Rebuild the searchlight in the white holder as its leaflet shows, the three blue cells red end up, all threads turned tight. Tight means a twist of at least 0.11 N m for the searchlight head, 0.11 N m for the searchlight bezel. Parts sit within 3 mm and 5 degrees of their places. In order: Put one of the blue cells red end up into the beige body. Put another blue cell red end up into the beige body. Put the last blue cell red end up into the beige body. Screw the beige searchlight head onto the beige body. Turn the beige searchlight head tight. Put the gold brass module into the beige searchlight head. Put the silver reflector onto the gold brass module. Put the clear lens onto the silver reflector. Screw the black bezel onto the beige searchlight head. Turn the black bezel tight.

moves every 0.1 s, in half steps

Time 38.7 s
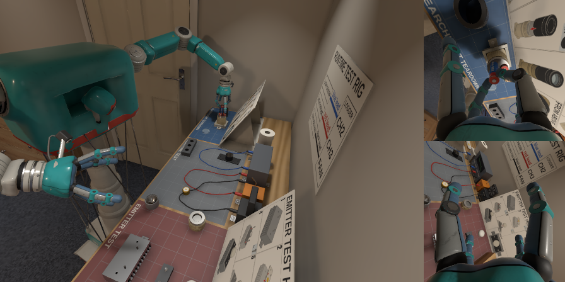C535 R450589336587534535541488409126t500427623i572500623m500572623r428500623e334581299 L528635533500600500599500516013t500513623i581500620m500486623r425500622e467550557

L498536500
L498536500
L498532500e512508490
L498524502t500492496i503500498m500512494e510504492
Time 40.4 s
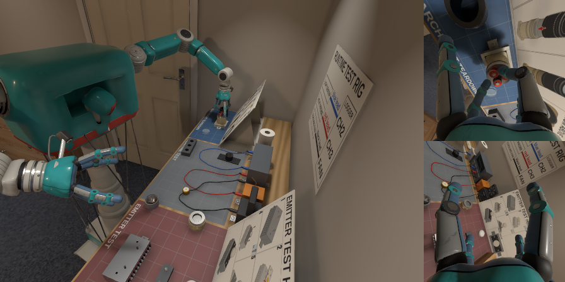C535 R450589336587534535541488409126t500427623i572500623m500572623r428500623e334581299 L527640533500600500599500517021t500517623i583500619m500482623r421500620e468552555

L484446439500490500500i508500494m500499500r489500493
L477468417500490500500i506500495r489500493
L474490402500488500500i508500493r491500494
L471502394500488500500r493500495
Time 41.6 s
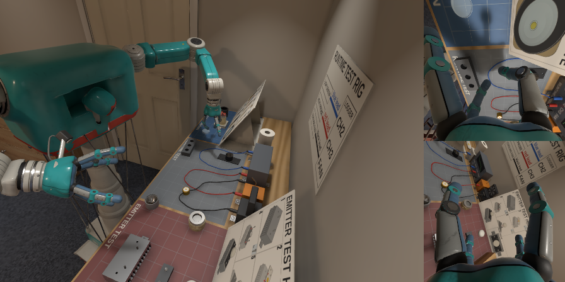C535 R450589336587534535541488409126t500427623i572500623m500572623r428500623e334581299 L510636470500600500591499541023t500518623i596500609m500481623r404500608e487560535

L471504396500488500500e541522423
Re500506500 L471504396500488500500e536524416
L471502396500488500500e531526412
L471502396498488500500e525520411
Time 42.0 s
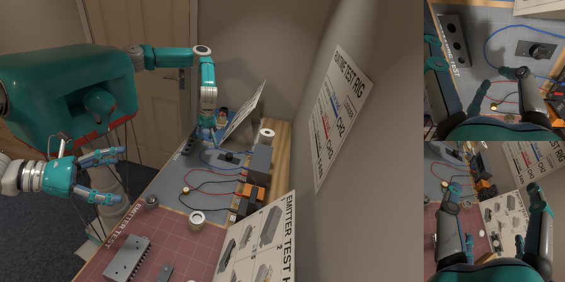C535 R450589335587534535541488409126t500427623i572500623m500572623r428500623e334582299 L504637450500600501587500548023t500518623i596500608m500481623r404500608e494565516

Re498496500 L471504396498488500500e518522406
L471502394500488500500
L471502396500488500500
L472504402500488500500
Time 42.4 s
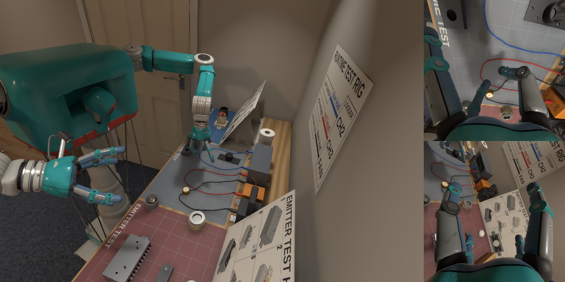C535 R450589336587534535541488409126t500427623i572500623m500572623r428500623e334581299 L497639425500600500582500557023t500518623i596500608m500481623r404500608e497570495

L474502409498490498500
L478502428498494498500
L486500452500496500500
L493498476
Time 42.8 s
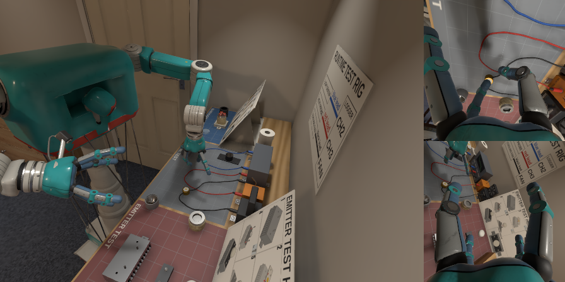C535 R450589335587534535541488409126t500427623i572500623m500572623r428500623e334581299 L493640409500600501579500562023t500518623i596500608m500481623r404500608e495572479

hold
hold
hold
hold
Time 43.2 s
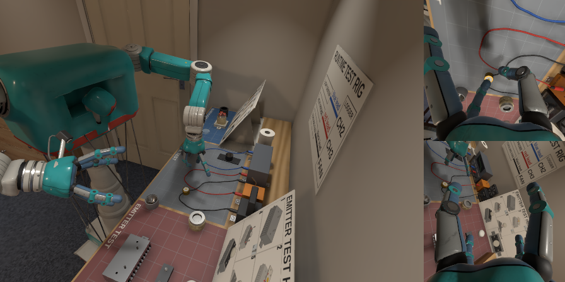C535 R450589336587534535541488409126t500427623i572500623m500572623r428500623e334581299 L492640408500600500578500562023t500518623i596500608m500481623r404500608e494573478

Lt500501500
Lt500508503i497500503m500492503r503500503
Lt500526505i490500508m500475505r510500508
Lt500539504i482500513m500457503r518500513
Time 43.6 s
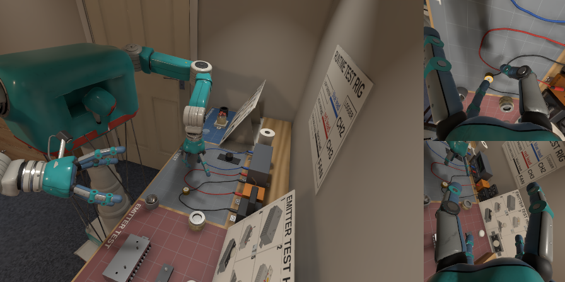C535 R450589336587534535541488409126t500427623i572500623m500572623r428500623e334581299 L492640408500600500579500562039t500527626i594500611m500474626r406500611e494573479

Lt500544498i479500512m500454498r521500512
Li484500508m500466495
Lt500518495r509500504
hold
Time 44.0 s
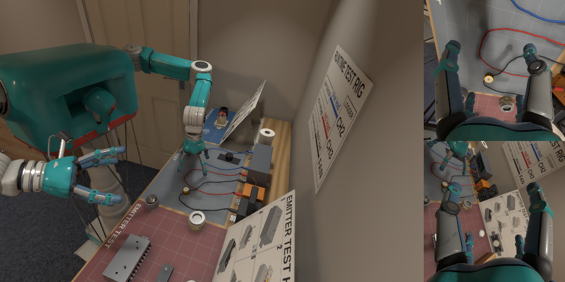C535 R450589336587534535541488409126t500427623i572500623m500572623r428500623e334581299 L492640408500600500579500562126t500570624i574500623m500430624r426500622e494573479

hold
hold
B501500499
B510500491
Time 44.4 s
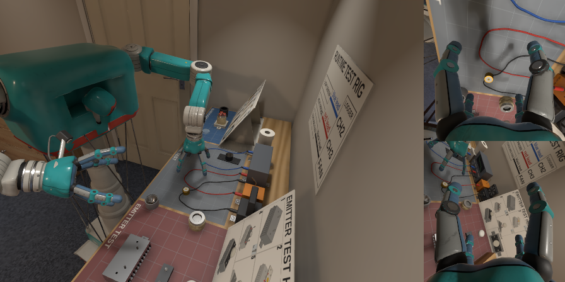C535 R450589336587534535541488409126t500427623i572500623m500572623r428500623e334581299 L493640408500600500579500562126t500573623i573500623m500428623r427500623e494573478

B524499477
R505502495 L505500495500500500500 B538499462
B545499455
L500500498 B545499453
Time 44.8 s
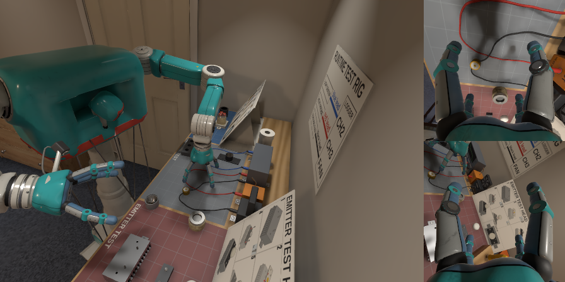C535 R453589321590534527532488406126t500427623i572500623m500572623r428500623e334581296 L502640390500600500584500555126t500573623i573500623m500428623r427500623e510572460

B537497464
B523496485
L496494504
hold
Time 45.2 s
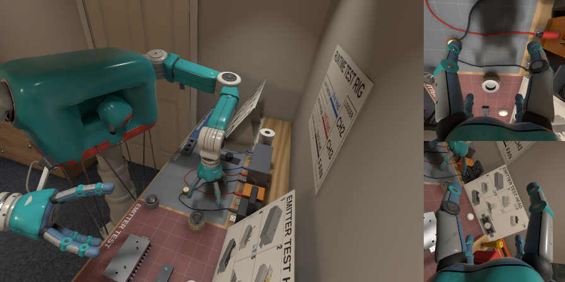C535 R454589311592534520525489404126t500427623i572500623m500572623r428500623e332581295 L507640375500600501588500548126t500573623i573500623m500428623r427500623e521573445

R496494508
hold
hold
L500498502
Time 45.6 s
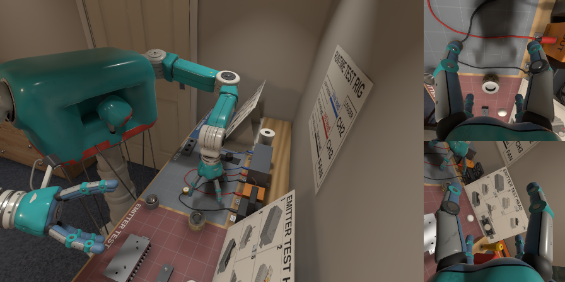C535 R454589312592534520526488404126t500427623i572500623m500572623r428500623e334581295 L508640376500600500587500549126t500573623i573500623m500428623r427500623e520573446

hold
hold
hold
hold
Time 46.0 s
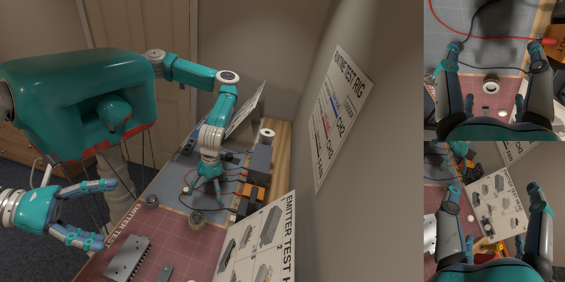C535 R454589312592534520526488404126t500427623i572500623m500572623r428500623e333581295 L507640377500600500587500549126t500573623i573500623m500428623r427500623e520573446

L493502490t500491500i491500500m500508500r509500500 B500500500
L485510473t500487500i487500500m500512500r512500500
L478518455t500488500i488500500r511500500
L477524441t500491500i489500500m500510500r510500500
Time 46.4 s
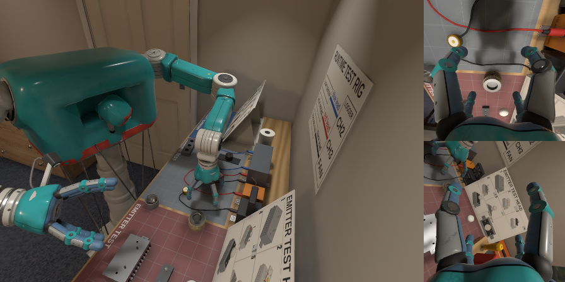C535 R453589313592534520526488404126t500427623i572500623m500572623r428500623e333581295 L504642372500600500587500549109t500561623i561500623m500438624r438500624e517575441

L475526437t500494500i488500500m500510500r511500500
L475524441t500495500i488500500m500511500r511500500
L478518453t500495500i488500500m500510500r511500500
L486512467t500494500i495500500m500510500r510500500
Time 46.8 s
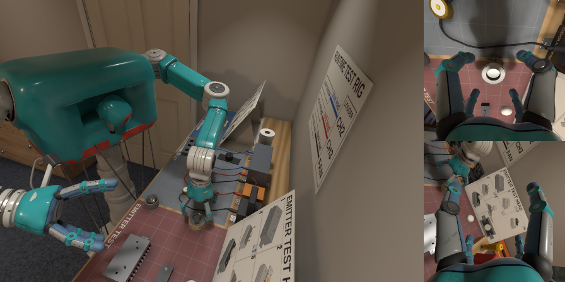C535 R454589312592534520526488404126t500427623i572500623m500572623r428500623e333581295 L500648359500600501587500549091t500554623i548500623m500450624r450500624e509579429

L493506484t500493500i495500500m500504500r504500500
Lt500492500m500504500r504500500
Lt500502500i496500500r503500500
Lt500498500i490500499m500510499r510500499
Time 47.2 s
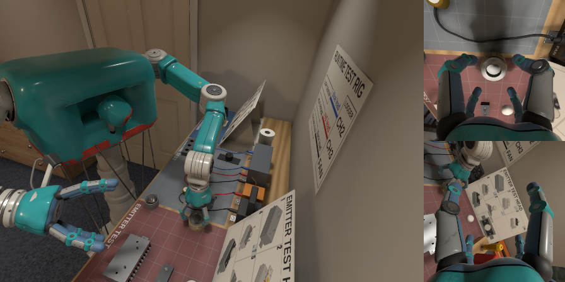C535 R454589312592534520526488404126t500427623i572500623m500572623r428500623e333581295 L499649357500600500587500549078t500547623i544500623m500455624r455500624e507579427

Lt500497500i499500500m500502500r501500500
hold
L498504500t500500499i503500500m500498500r498500500
L496518496t500498500i502500500m500498500r498500500
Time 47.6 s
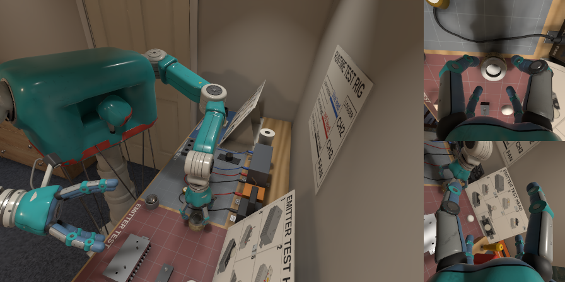C535 R454589312592534520526488404126t500427623i572500623m500572623r428500623e333581295 L499649357500600500587500549073t500545623i542500623m500458624r458500623e507579426

L496532496
L496540498t500499500i499500500m500501500r501500500
L498538500498500500500t500492500i491500500m500510500r510500500
L500528500t500488500i489500500m500511500r511500500
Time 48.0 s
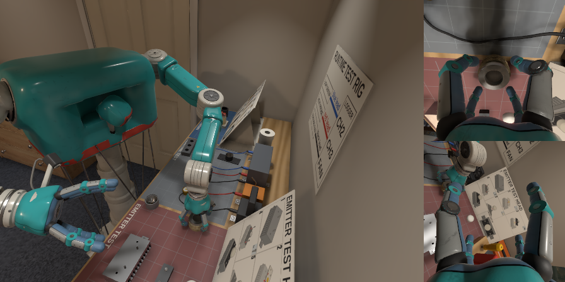C535 R454589312592534520526488404126t500427623i572500623m500572623r428500623e333581295 L498657356500600500587500549070t500543623i541500623m500459624r459500623e504584425

L498516502t500491500i497500500m500504500r504500500
Lt500496499i493500499m500506498r506500498
Lt500494498i487500497m500512496r512500496
Lt500488496i480500493m500520493r520500493
